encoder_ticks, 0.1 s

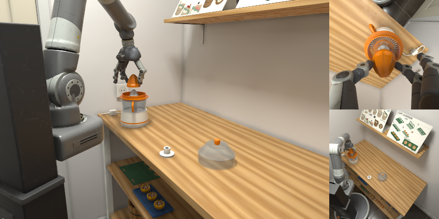R joints -4 12 10 105 -22 61 -91, 584 116 243, 19 1 -98, -3 100 1, 56, tips 0 -41 176, 30 94 176, 0 38 178, -30 95 176. Torso joints 762. Camera -436 -673 434, 83 49 -26, 51 -86 1
1998,2183,2165,3247,1801,2746,1008,56,0,-41,176,30,94,176,0,38,178,-30,95,176,762

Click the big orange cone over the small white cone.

1999,2184,2165,3250,1803,2740,1009,41,0,-27,173,30,94,176,0,16,173,-30,95,176,761
